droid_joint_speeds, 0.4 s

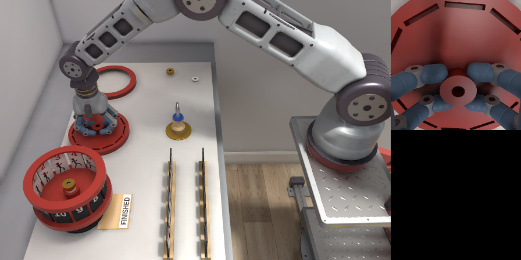R joints 12 55 76 0 49 164, 949 -136 36, 0 0 -100, -100 -7 0, 18, tips 18 -15 130, 18 19 131, -18 16 130, -18 -10 132. Torso joints 411. Base. Camera 677 619 807, -2 -70 -72, -100 3 0

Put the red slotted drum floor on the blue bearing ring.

[0.00, -0.02, 0.00, 0.00, 0.01, 0.00, 0.97, 0.000, 0.007, -0.003, 0.000, -0.009, -0.005, 0.000, -0.011, -0.005, 0.000, 0.009, -0.007, 0.000, 0.000, 0.000, 0.000]
